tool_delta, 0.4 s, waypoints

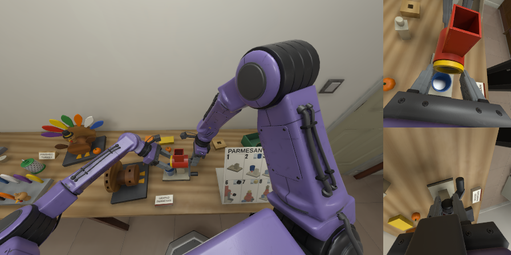R 13 571 333, -26 95 -19, 2 -19 -98, 26. L -113 575 330, 71 70 -4, 3 -9 -100, 59. Base. Camera 1547, 0 71 71, 100 0 0

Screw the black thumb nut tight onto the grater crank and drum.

R502498501426500521474 L500499502552500553490
